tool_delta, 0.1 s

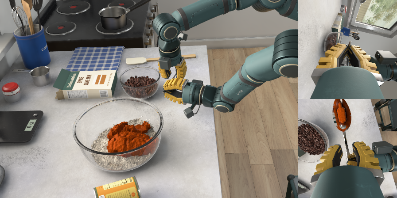R 26 694 1122, 8 98 16, 90 0 -43, 28. L 3 715 1070, -91 0 42, -3 -100 -5, 0. Camera 813, -5 57 82, 100 8 0

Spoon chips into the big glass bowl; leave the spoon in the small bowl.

R503495479503499495507 L500500500500500500500
